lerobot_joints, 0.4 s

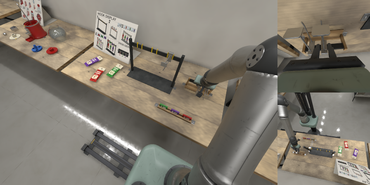R joints -10 31 -3 115 -42 4 50, 611 65 79, 51 0 -86, 0 100 0, 26. Torso joints 493. Base. Camera -5 185 693, 49 28 -83, 49 -87 0
{"j1.pos": -10.1, "j2.pos": 31.3, "j3.pos": -2.6, "j4.pos": 115.1, "j5.pos": -42.4, "j6.pos": 4.0, "j7.pos": 49.9, "grip.pos": 24, "t1.pos": 493.4, "forward.pos": 0.0, "left.pos": 0.0, "turn_left.pos": 0.0}

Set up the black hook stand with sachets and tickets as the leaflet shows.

{"j1.pos": -10.2, "j2.pos": 31.2, "j3.pos": -2.6, "j4.pos": 115.1, "j5.pos": -42.4, "j6.pos": 4.0, "j7.pos": 49.9, "grip.pos": 0, "t1.pos": 493.4, "forward.pos": 0.0, "left.pos": 0.0, "turn_left.pos": 0.0}
